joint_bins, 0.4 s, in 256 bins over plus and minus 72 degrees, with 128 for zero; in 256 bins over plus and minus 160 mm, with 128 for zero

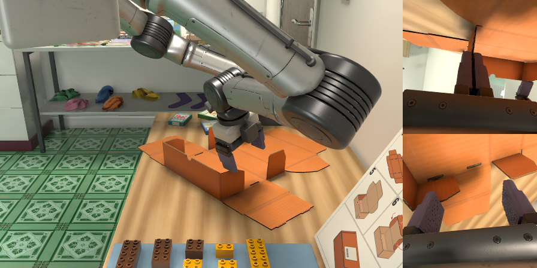R joints 49 35 -96 118 27 -78 -10, 366 -96 97, 32 6 -95, 93 20 32, 84. L joints 48 17 -70 51 85 -104 42, 461 149 54, -70 -13 -70, 18 -98 0, 2. Torso joints 448. Base. Camera -119 -817 510, 43 82 -39, 88 -47 -1

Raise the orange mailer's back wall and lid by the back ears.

128 128 128 128 128 128 128 228 125 139 128 158 119 139 144 0 128 128 128 128
